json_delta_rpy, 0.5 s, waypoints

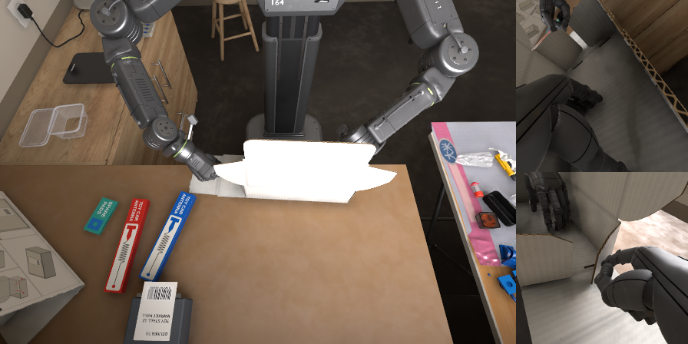R 492 -223 863, -25 41 -88, 80 60 5, 0, tips 27 66 80, 23 93 102, 4 33 54, -8 32 49, -19 32 45. L 506 22 844, 1 -1 -100, -12 99 -1, 81, tips 13 10 103, 18 -88 105, 3 -90 105, -11 -90 102, -24 -88 86. Base. Camera 857 -87 1560, -45 -4 -89, -2 100 -3

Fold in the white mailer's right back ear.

{"right": {"position": {"x": 2.4, "y": 61.6, "z": 0.9}, "rotation": {"roll": -12.7, "pitch": -9.5, "yaw": 2.5}, "thumb": {"thumb_x": 0.1, "thumb_y": -0.1, "thumb_z": 0.1}, "index": {"index_x": 1.2, "index_y": -1.8, "index_z": 0.7}, "middle": {"middle_x": -0.1, "middle_y": 0.0, "middle_z": 0.7}, "ring": {"ring_x": -0.3, "ring_y": -0.1, "ring_z": 0.5}, "little": {"little_x": 0.2, "little_y": 0.1, "little_z": -0.1}}, "left": {"position": {"x": -0.3, "y": 3.6, "z": -7.3}, "rotation": {"roll": 1.7, "pitch": 0.7, "yaw": 0.1}, "grip": 0.89, "thumb": {"thumb_x": -0.1, "thumb_y": 0.1, "thumb_z": 0.0}, "index": {"index_x": 0.0, "index_y": -1.6, "index_z": -0.1}, "middle": {"middle_x": -0.3, "middle_y": 13.2, "middle_z": 2.2}, "ring": {"ring_x": 0.1, "ring_y": 0.1, "ring_z": 0.0}, "little": {"little_x": -0.4, "little_y": 0.0, "little_z": -0.3}}, "base": {"forward": -0.1, "left": 0.0, "turn_left": 0.0}}
